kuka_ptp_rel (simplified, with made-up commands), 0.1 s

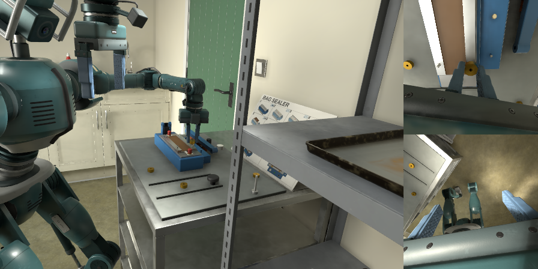R joints 152 35 -120 97 -41 97 -129, 379 -173 383, 0 0 -100, 0 -100 0, 110. L joints 89 64 -87 102 -90 93 151, 451 331 112, -1 0 -100, 92 39 -1, 22. Torso joints 356. Base. Camera 681 -690 481, -18 93 -31, 98 20 5

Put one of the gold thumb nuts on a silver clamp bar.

L: PTP_REL {A1 -0.29, A2 -0.02, A3 -0.11, A4 0.01, A5 -0.21, A6 -0.33, A7 0.02}
L: GRIP(0.0)
